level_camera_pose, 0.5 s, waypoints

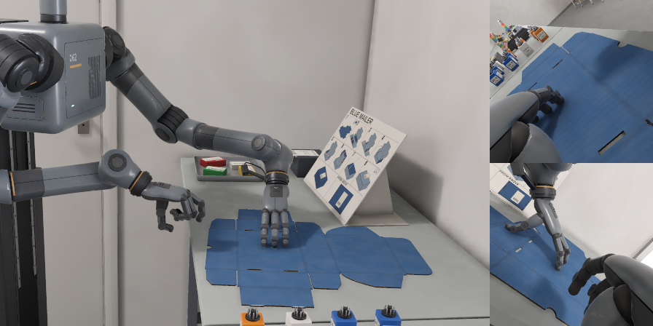R -118 542 1354, 36 93 -1, 93 -36 -3, 37, tips 17 10 114, 27 83 115, 6 44 75, -13 40 67. L 95 602 1456, 3 100 -2, 2 2 100, 96, tips 13 37 106, 32 -130 106, 6 -132 107, -21 -131 104. Base. Camera 600, 1 27 96, 100 -5 0
R471636589536593499593464497037t500500500i500500500m500500500r500500500 L524650614503600498502502600096t500500500i500500500m500500500r500500500 B500500500

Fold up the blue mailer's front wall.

R471636589535594499594465497037t500500501m500500501 L518655621499600493508507599096t512500502m500501501r500501500
